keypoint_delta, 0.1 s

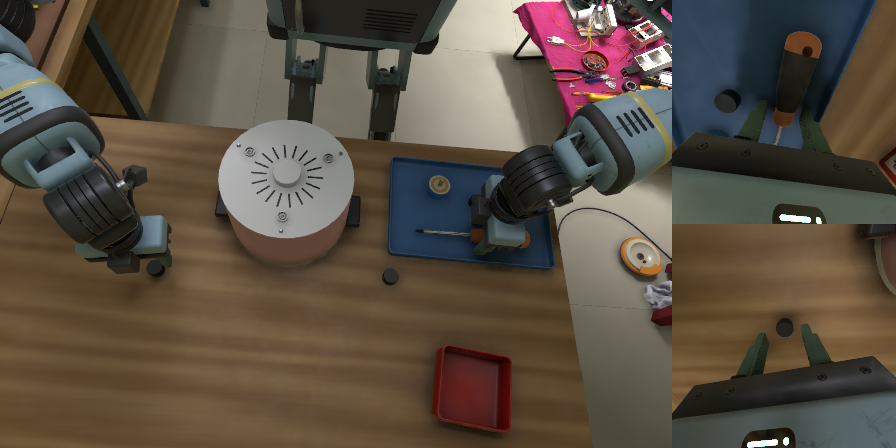R -255 685 223, 0 100 0, 99 0 10, 46. L 309 711 293, 0 100 0, -8 0 -100, 46. Base. Camera 730, 6 92 40, 100 -7 0

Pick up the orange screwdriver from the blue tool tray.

R500501500 L500500500503500534497500466 B500500500
